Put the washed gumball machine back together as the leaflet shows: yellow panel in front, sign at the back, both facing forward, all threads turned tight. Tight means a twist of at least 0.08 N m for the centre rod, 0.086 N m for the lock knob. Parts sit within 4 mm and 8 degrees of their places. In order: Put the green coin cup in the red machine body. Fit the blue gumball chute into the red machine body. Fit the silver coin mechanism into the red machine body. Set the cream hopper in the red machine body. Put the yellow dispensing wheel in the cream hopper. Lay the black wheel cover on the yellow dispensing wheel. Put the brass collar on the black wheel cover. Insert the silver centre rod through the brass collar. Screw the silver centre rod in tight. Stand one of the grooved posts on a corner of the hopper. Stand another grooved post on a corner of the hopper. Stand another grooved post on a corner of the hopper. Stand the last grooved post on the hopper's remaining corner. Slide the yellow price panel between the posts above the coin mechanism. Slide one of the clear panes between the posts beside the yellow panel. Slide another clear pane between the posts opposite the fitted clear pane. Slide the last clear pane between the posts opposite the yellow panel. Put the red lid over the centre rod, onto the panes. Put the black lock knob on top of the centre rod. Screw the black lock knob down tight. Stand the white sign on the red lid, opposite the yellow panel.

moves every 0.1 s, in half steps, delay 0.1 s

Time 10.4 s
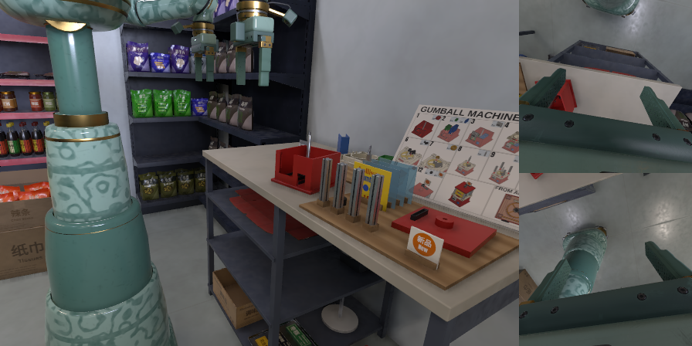C517 R500505427499600501545501411110e436452393 L462503497501600500455500589110e389450507

hold
L500498500e504498521
Le512492556
L502500500e519486577
Le525478581
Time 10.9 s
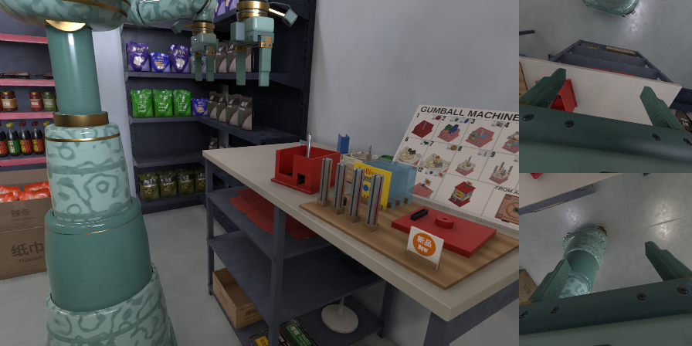C517 R500505427499600501545501411110e436452393 L462503497501600501455500589110e391449513

L500498500e531470580
L500498500498500500500e535462579
L498498498e538456571
Le543450563
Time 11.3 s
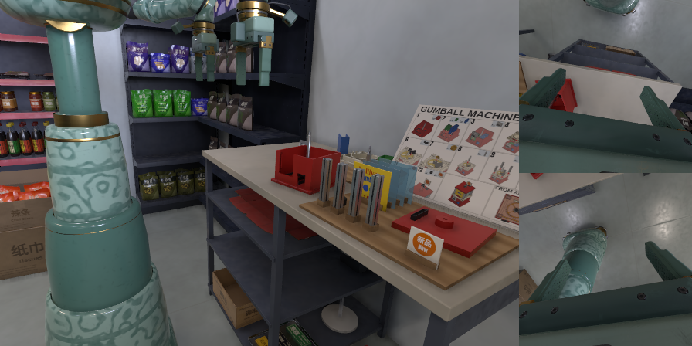C517 R500505427499600501545501411110e436452393 L462503497501600501455500589110e397444529

L500498500e546446556
L500498500e549442548
L500498498e550438538
Le551434530
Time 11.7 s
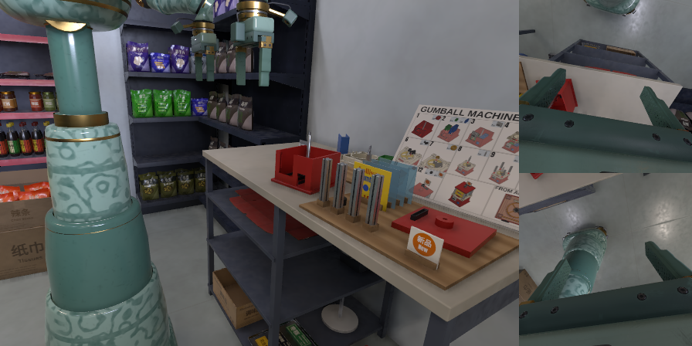C517 R500505427499600500545501411110e436452393 L462503497501600501455500589110e406433541

Le552434522
L500498498e553432514
Le554430504
L500498498e551430494
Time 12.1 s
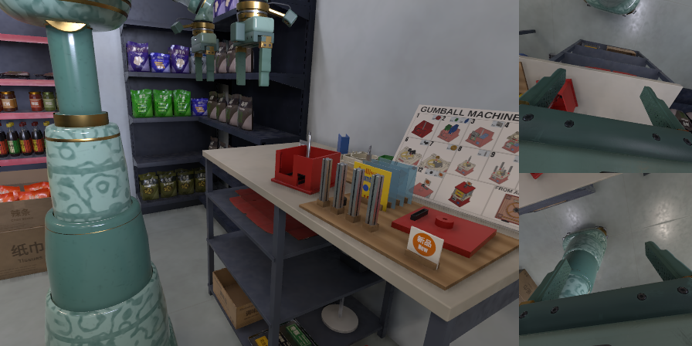C517 R500505427499600500545501411110e436452393 L462503497501600501455500589110e417419546

Le535450492
L498498500
hold
hold
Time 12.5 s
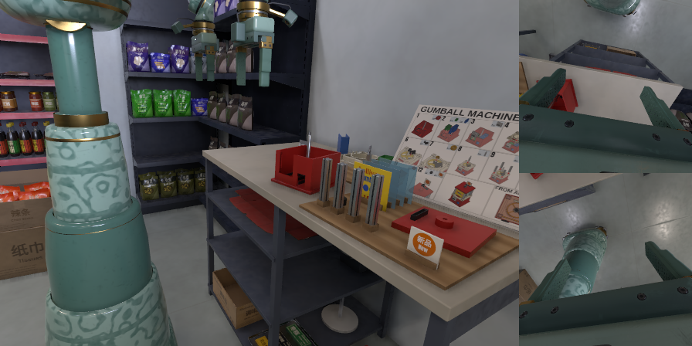C517 R500505427499600501545501411110e436452393 L462503497501600501455500589110e424409545

hold
Re503500492
R500498500e518492464
Re537482438
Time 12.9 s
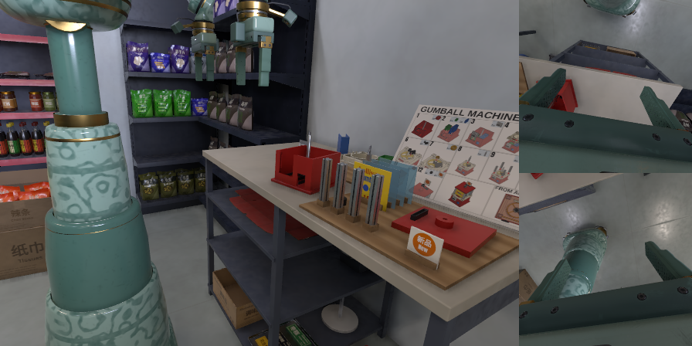C517 R500505427499600501545501411110e437452393 L462503497501600500455500589110e424409545

Re549472427
Re555464428
Re558458434
Re559454444
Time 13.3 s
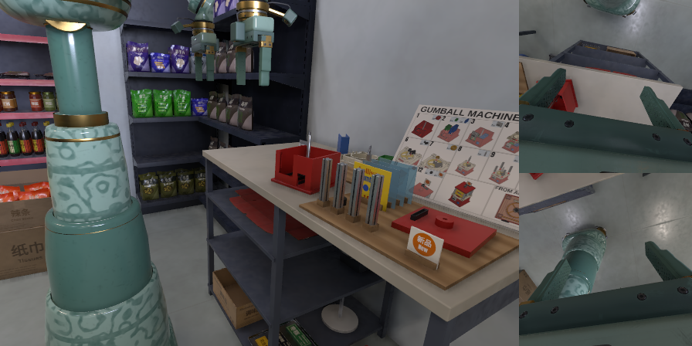C517 R500505427500600500545500411110e446447379 L462503497501600500455500589110e424409545

Re560450453
Re559448460
Re558448466
Re555446474
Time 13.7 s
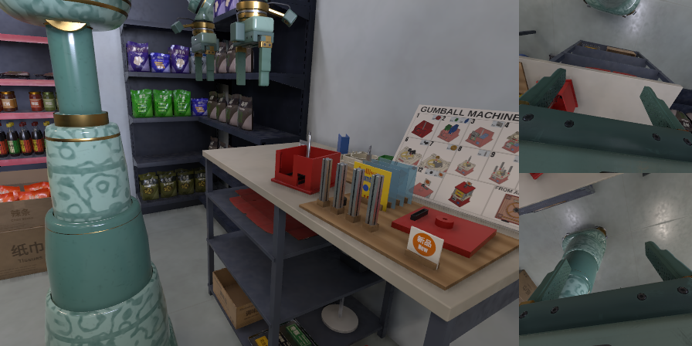C517 R500505427500600500545500411110e458437369 L462503497501600500455500589110e424409545

R498498500e552446482
Re550446490
Re547450495
Re544450499
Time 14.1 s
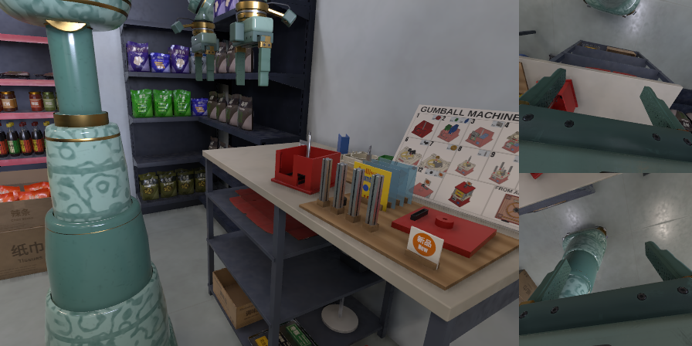C517 R500505427500600500545500411110e470426365 L462503497501600500455500589110e424409545

Re542452503
Re539452509
R498500500e537454512
Re525466509
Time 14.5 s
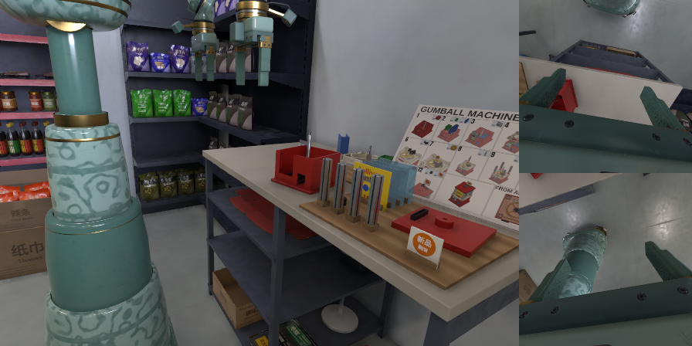C517 R500505427500600500546500411110e478416366 L462503497501600500455500589110e424409545

hold
R500498500
hold
hold
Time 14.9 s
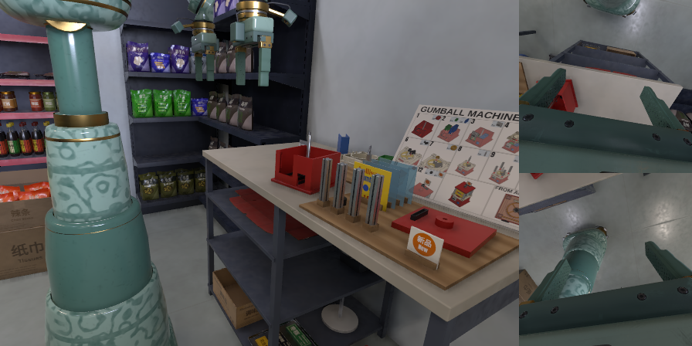C517 R500505427500600500546500411110e482412368 L462503497501600500455500589110e424409545

hold
B500501497
B501503491
B501506483
B502508476
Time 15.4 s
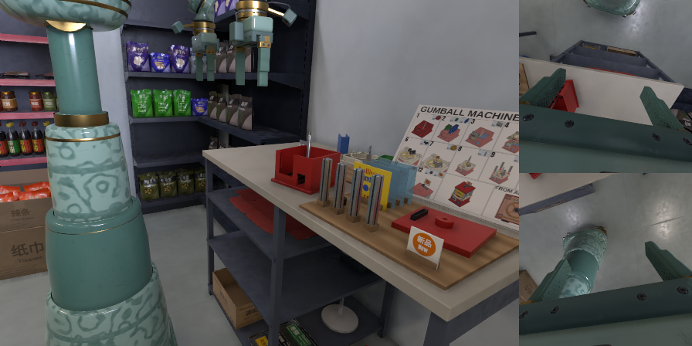C517 R500505426499600500544500410110e481412367 L462503496501600500456500590110e425409545

B502510469
B503512463
B503515456
B504517449
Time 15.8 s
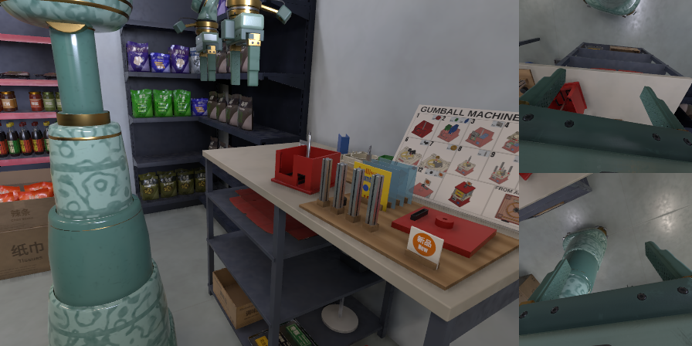C517 R495505420499600500535500406110e472412363 L465503493501600500465500594110e432409545

B505519443
B505520438
B505522433
B506524429
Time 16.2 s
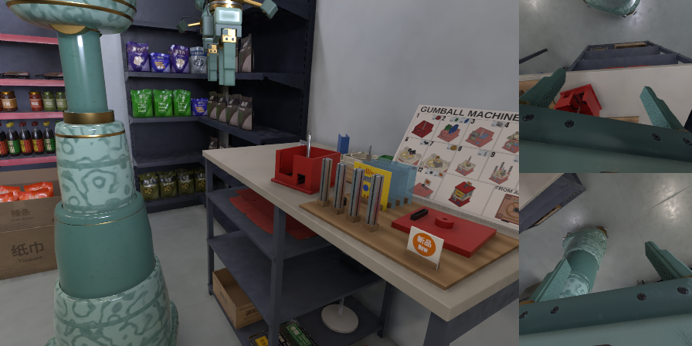C517 R487505410500600500518500402110e455412359 L470503488501600500482500598110e446409545

B507525425
B507526421
B507527418
B507527416
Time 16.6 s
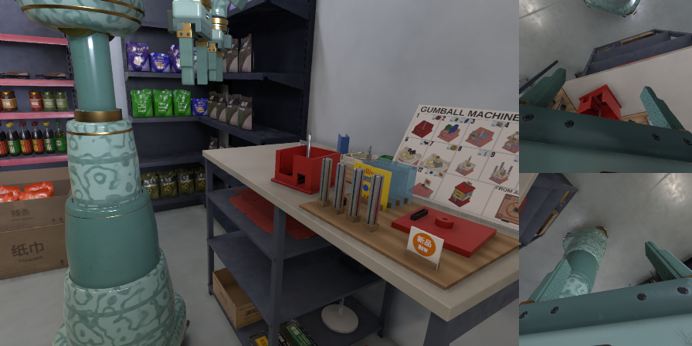C517 R473505399500600500496500400110e431412357 L474503479501600500505500600110e463409540

B508527415
B508528415
B508529414
B507528414
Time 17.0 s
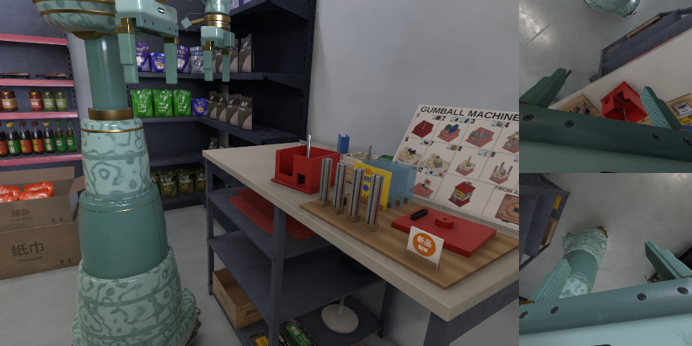C517 R456505392500600501471501404110e405412361 L477503469501600500529500596110e481409531

B507528415
B507527417
B507526419
B507525423
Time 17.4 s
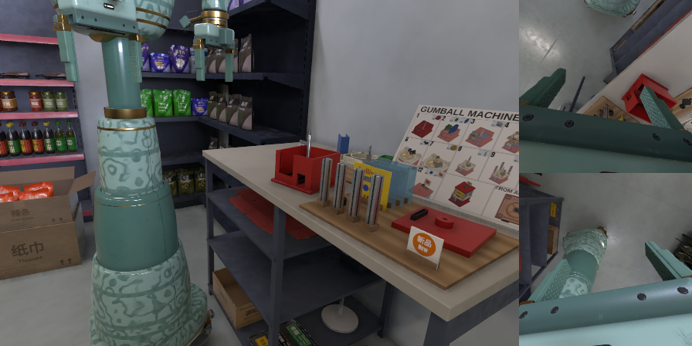C517 R437505389500600501448500415110e379412372 L476503458501600500552500585110e496409517

B507525426
B506523430
B505522435
B505520440
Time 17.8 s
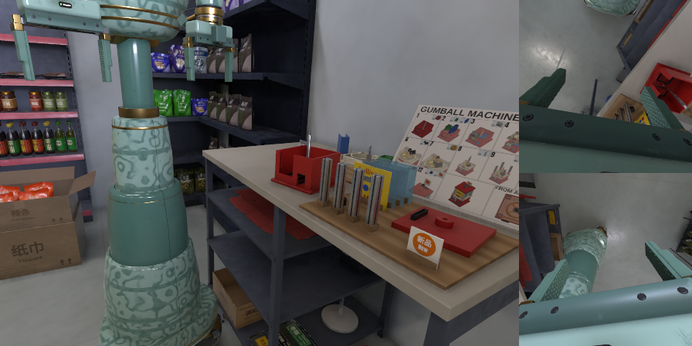C517 R421505390500600501431500428110e361412386 L474503449501600500569500572110e506409502

B505518445
B504516451
B503514457
B502512464
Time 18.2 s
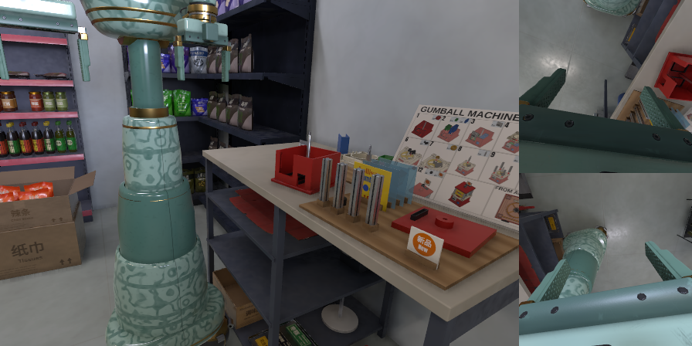C517 R409505393500600501421500439110e349412399 L471503443500600499580500560110e511409490

B502510471
B502507478
B501505486
B500503493
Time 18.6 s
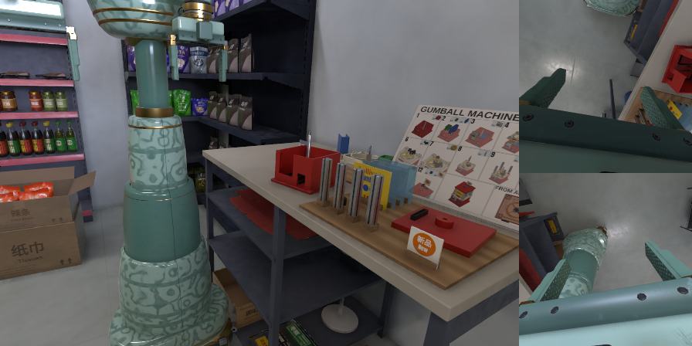C517 R404505395500600500416500446110e343412407 L470503440500600499584500554110e513409482

hold
hold
hold
hold
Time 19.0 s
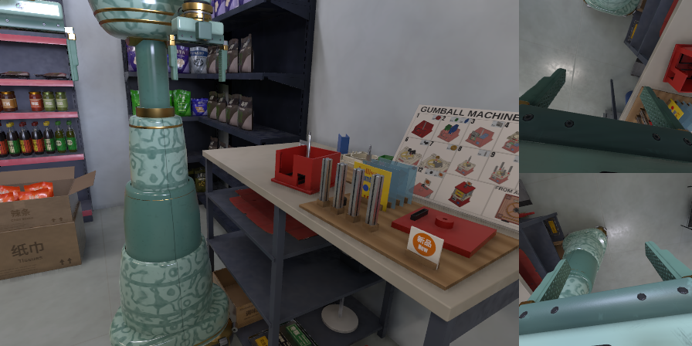C517 R403505396500600501415500447110e342412408 L469503440500600499585500553110e514409482

hold
hold
R500504502
R500508502e498514504 Le504502498
R500512500e495522506 L500498500e506504499
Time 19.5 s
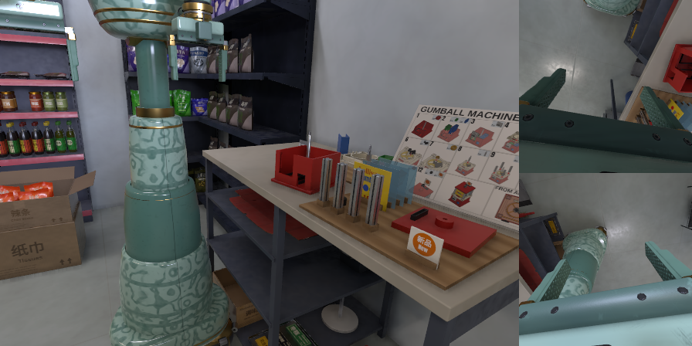C517 R403505395500600501416500446110e343412409 L469503440500600499585500553110e514409482

R500516500e496524504 Le508506499
R500520500e498524502 L500496500e508506499
R500524502e498528504 Le508508497
R500526500e498532504 Le508508497
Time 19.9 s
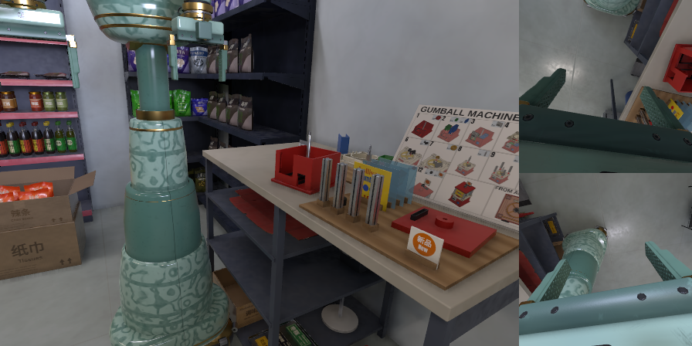C517 R403509395500600501416500447110e342417409 L470503440500600499585500553110e515410481

R500530500e498536504 Le510510497
R500532500e498538502 Le510512497
R500536502e498540502 Le510512497
R500538502e498542504 Le510512497
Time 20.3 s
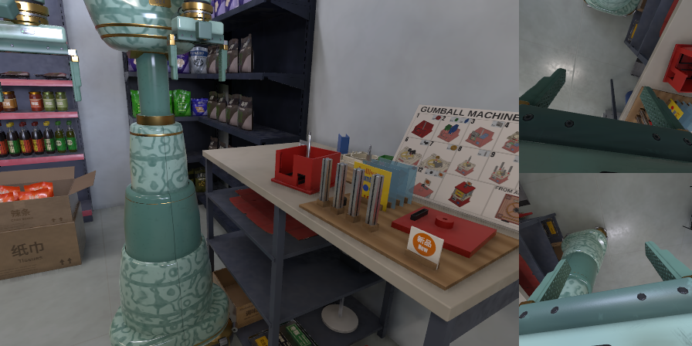C517 R403516395500600501416500446110e342424410 L469503440500600499585500553110e517412481

R500540500e498544504 L500498500e510512497
R500542500e498546504 Le510512497
R500542500e500546502 Le510512497
R500544500e500548504 Le508512497
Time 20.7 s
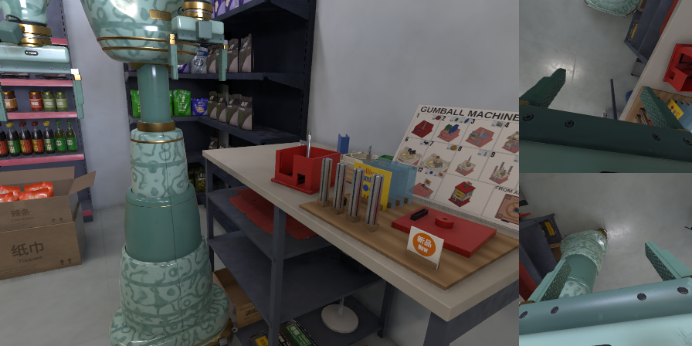C517 R403524395500600501416501447110e341434411 L469503440500600499585500553110e520415480

R500546500e500548504 Le508512499
R500546502e500548504 Le508512499
R500544502e500546502 Le508512499
R500542502e500546502 Le506514499
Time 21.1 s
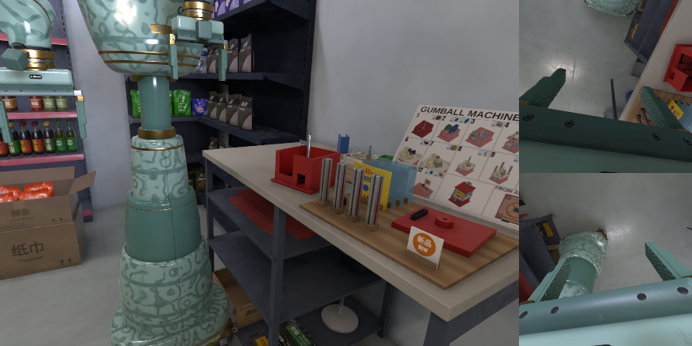C517 R403534395500600501415500447110e341444411 L469503440500600499585500553110e522418480

R500540500e498544502 Le506512499
R500540500e498544502 Le506512499
R500542500e498546502 Le506512499
R500540502e498546502 Le506514501
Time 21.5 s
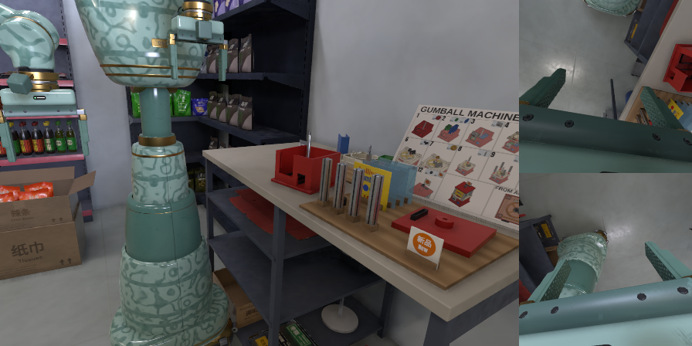C517 R403543395500600501415501447110e341454412 L469503440500600499585500553110e523420480

R500538502e498544502 Le506514501
R500534500e496542500 Le504512500
R500532500e496542500 L500500500e504512500
R500528500e496536500 Le504512500
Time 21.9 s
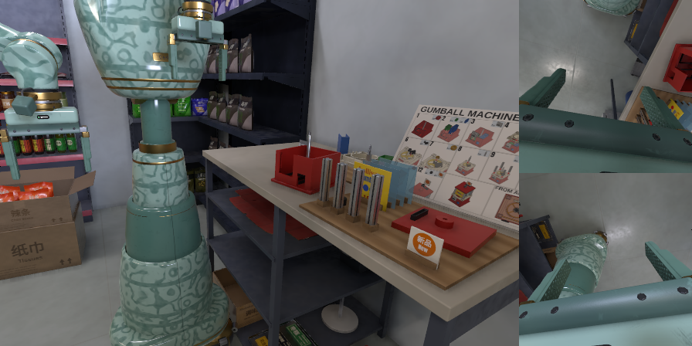C517 R403552396500600501416500447110e341463412 L469503440500600499585500553110e524423480

R498526502e498530502 Le502508500
R498522500e500524502 Le502506500
R500520500e500522502 L500502502e502506500
R500516500e500518502 Le502506500
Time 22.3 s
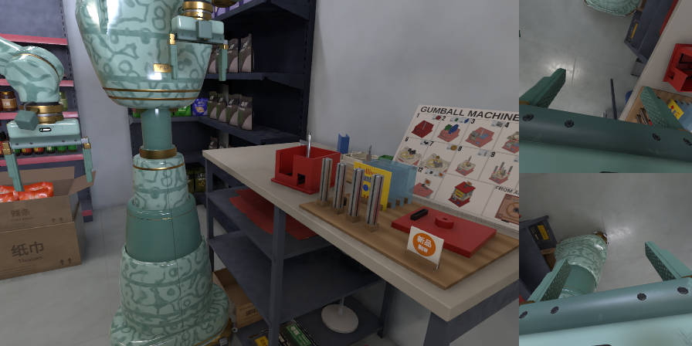C517 R403557395500600501415501447110e340470412 L469503440500600499584500553110e525425480

R500510502e500514502
R500506500e500510502
hold
R500500502
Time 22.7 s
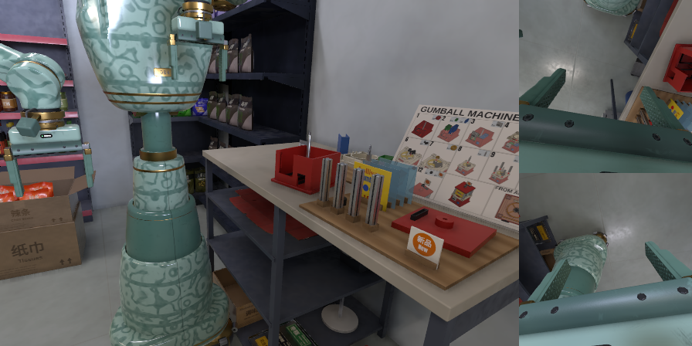C517 R403560395500600501415501447110e340473413 L469503440500600499584500553110e525426480

hold
hold
hold
R500502500
R500504500
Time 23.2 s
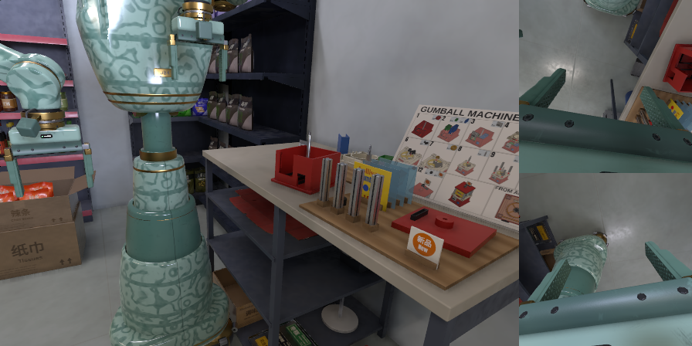C517 R403560396500600501415501447110e340473413 L469503440500600499584500554110e525426480

R500508500e500512502 L500498500e500502500
R500512502e498520502 Le502504500
R500516502e498522502 Le502504500
R500518500e500522502 Le502504500
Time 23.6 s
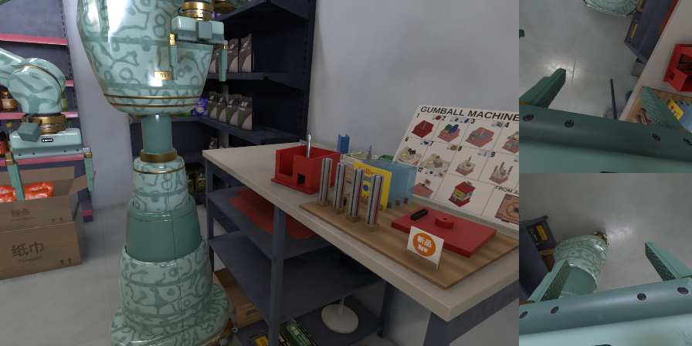C517 R403562396500600501415501447110e340475413 L469503440500600499585500553110e525426480

R500522500e500526502 Le502506500
R500528500e500530500 Le502508502
R500532500e498534500 Le502510502
R500532500e498536500 Le502510502
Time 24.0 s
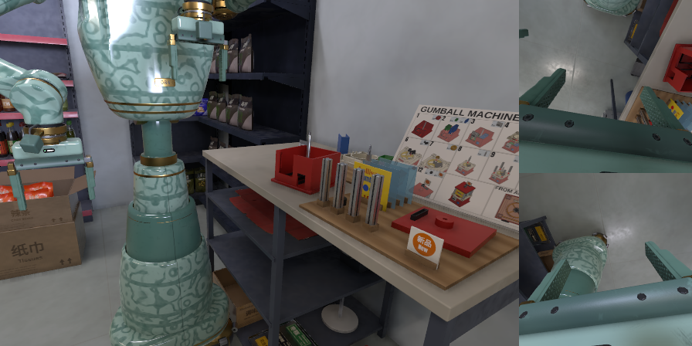C517 R403568396500600501415501447110e340481413 L469503440500600499584500554110e526428481

R500534502e498540500 L500498502e502512502
R500538502e498542500 Le502512502
R500542502e500544498 Le502512502
R500542500e500544498 L500498500500502500500e502512502
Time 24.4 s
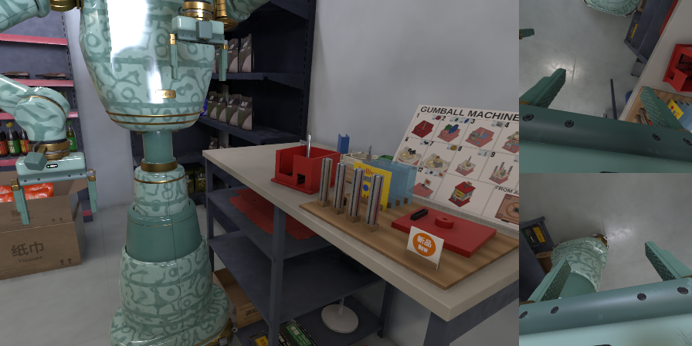C517 R403576396500600501415501447110e339489413 L469503440500600499584500554110e526430481

R500544500e500544498 Le502514502
R498544500e500546500 Le500514502
R498546500e500546500 Le500514502
R500546500e500546498 Le500514502
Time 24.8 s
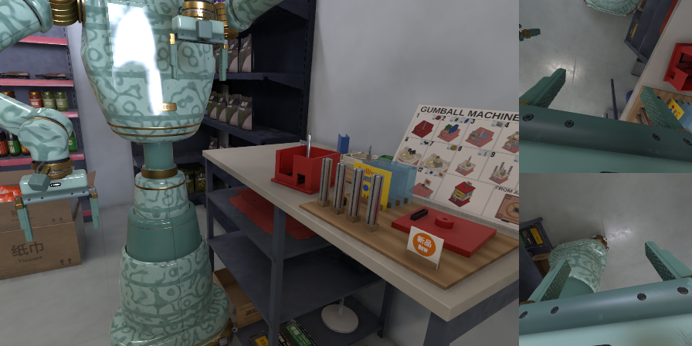C517 R403585396500600501415501447110e339499413 L469503440500600499585500553110e527433482

R500546502e500546498 Le500514502
R500544502e500546498 Le500514502
R500542500e500544498 Le500516502
R500540500e500542498 Le500516502
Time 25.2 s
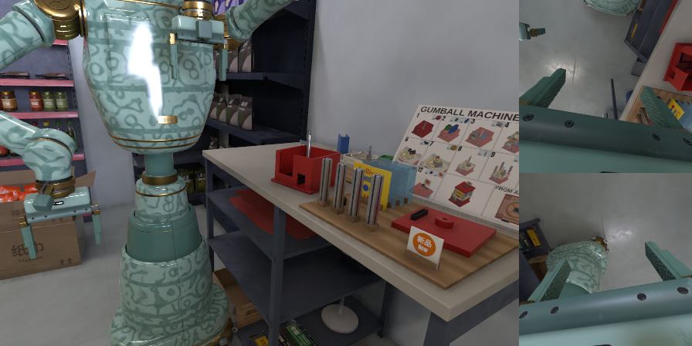C517 R403595396500600501415501447110e339509413 L469503440500600499585500553110e527436483

R500538500e498540496 Le500514502
R500538502e498542496 Le500516504
R500536500e498542496 L500502502e500518502
R500534500e498540496 Le500516502
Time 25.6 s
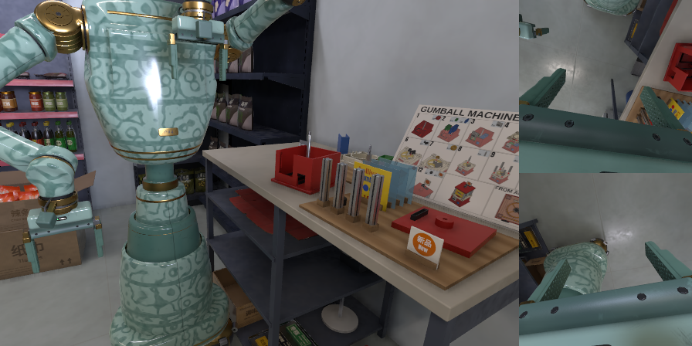C517 R403604396500600501415501447110e339517412 L469503440500600499585500553110e527439483

R500532500e498538496 Le498516502
R500530502e497538494 Le498516502
R500526500e496532496 L500500500e498514502
R500522500e498526498 Le498510502
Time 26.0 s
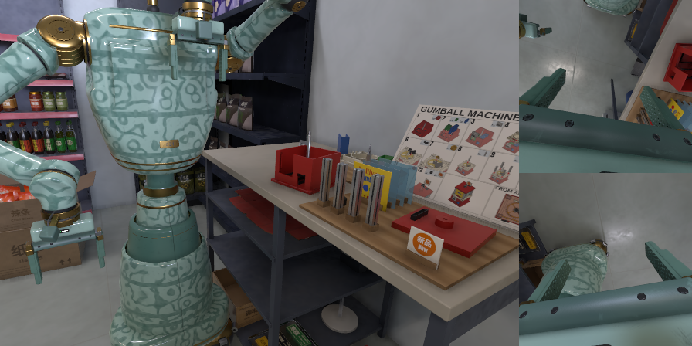C517 R403611396500600501415501447110e338526411 L469503440500600499585500553110e527443484

R500518500e500520498 Le498508500
R500516502e500518498 L500502502
R500512500e500514500
R500508500e500510502 L500502500
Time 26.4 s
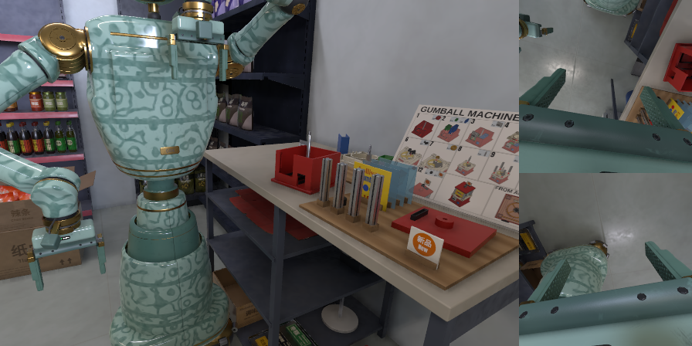C517 R403614396500600501415501447110e338530411 L469503440500600499585500553110e527445484

hold
hold
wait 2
B502501497
B504502494
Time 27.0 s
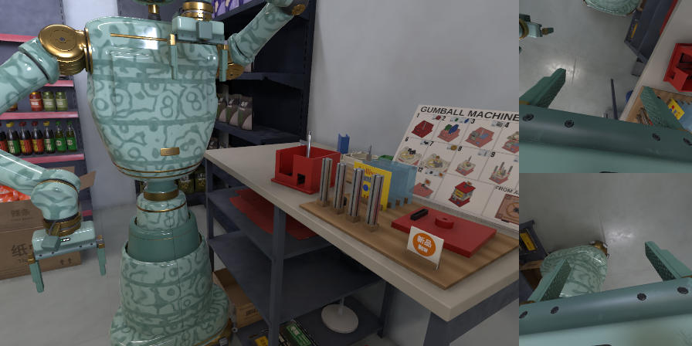C517 R403615395500600501415501447110e338531411 L469503440500600499585500553110e527445484

B505502494
hold
hold
hold
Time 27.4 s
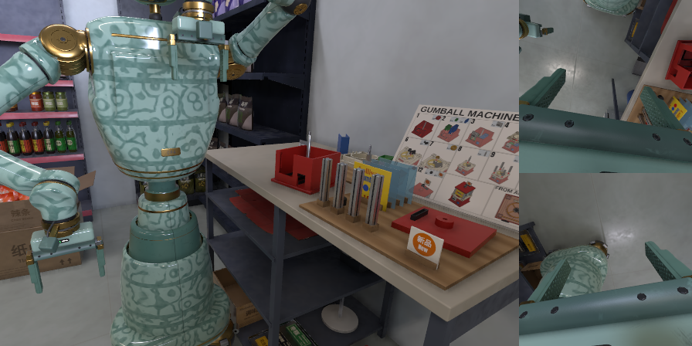C517 R403615394500600501415501448110e338532411 L470503438500600499585500552110e528445482

hold
hold
L515506512498500502460
L533510526498498502460
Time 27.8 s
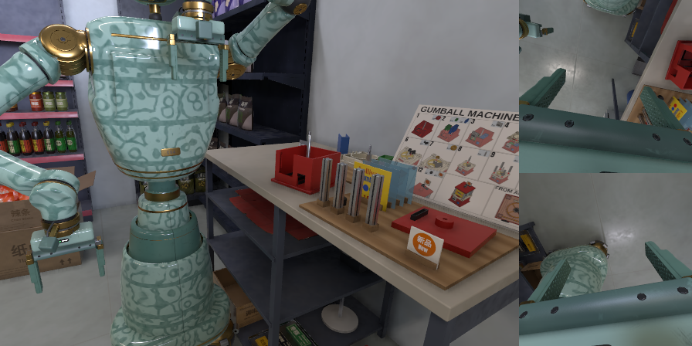C517 R403615395500600501415501448110e338532411 L470503438500600499585500552110e528445482

L554516540496496504460
L565522548496496504460
L576526555494496503462
L582528560494496503500
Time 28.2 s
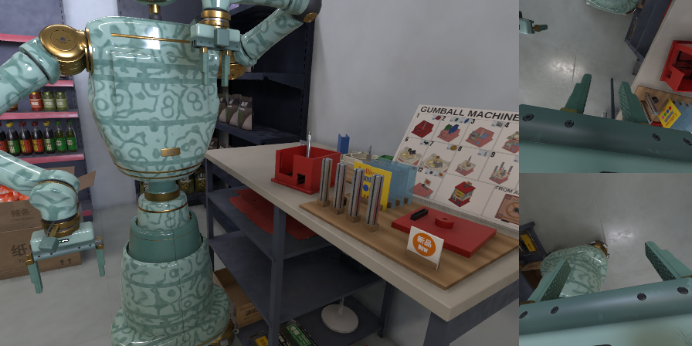C517 R403615395500600501415501448110e338532411 L480507446498600496584504554029e538449492

L587530562494496501500
L587530562494496499500
L590528561494496497500
L590528561496496496500
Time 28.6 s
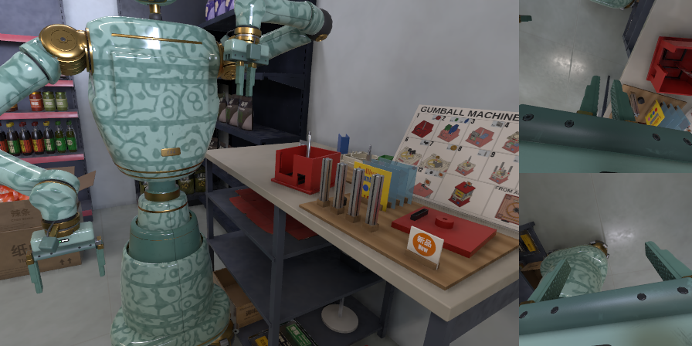C517 R403615395500600501415501448110e338532411 L498513458496599491583509555018e551460515

L592528561497494494500
L592530559495494491500
L592530557497496492500
L594528557497496492500
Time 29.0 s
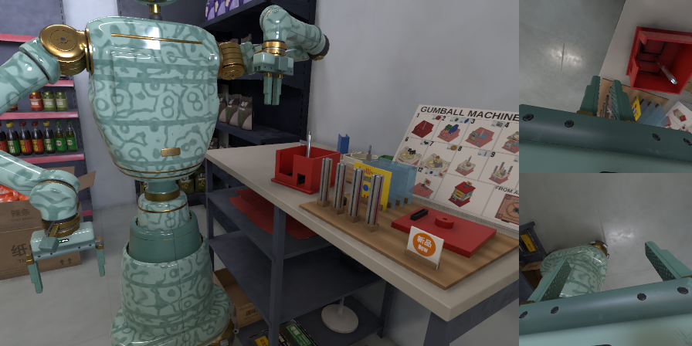C517 R403615395500600501415501448110e338532411 L517519471499599486581509558018e554473540

L594528555497494492500
L595530553499494494500
L597530551499494494500
L597530551499494492500
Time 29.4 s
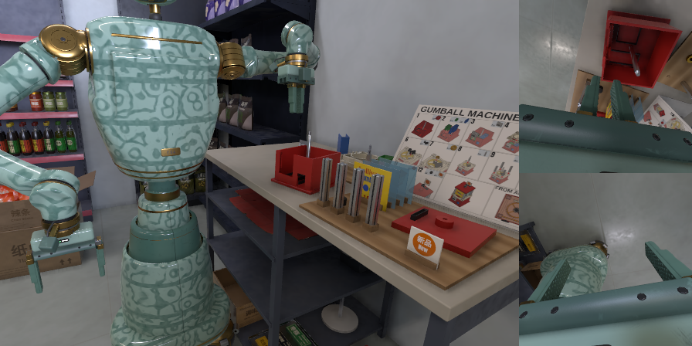C517 R403615395500600501415501448110e338532411 L536526483504599484579507560018e548485561

L599530552499496492500
L599528550501496494500
L599528548501494494500e477522528
L599528548501494494500e482522520
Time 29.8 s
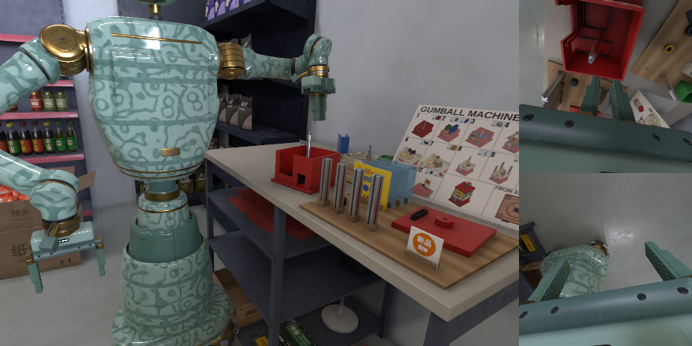C517 R403615395500600501415501448110e338532411 L556532493508598483578505563018e541491573

L599528546501494494500e489518511
L602530544
L602530544500496496500
L602530542500494496500
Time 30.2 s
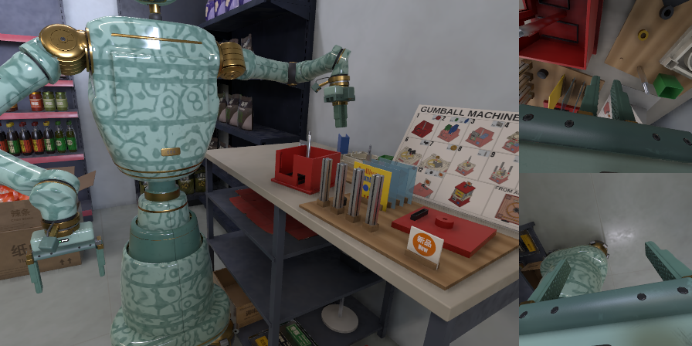C517 R403615395500600501415501448110e338531411 L577538503511598483575503566018e538494576

L602528540499494494500
L602528540e517496478
L602528540500496496500e524490469
L604528538498494496500e529484459
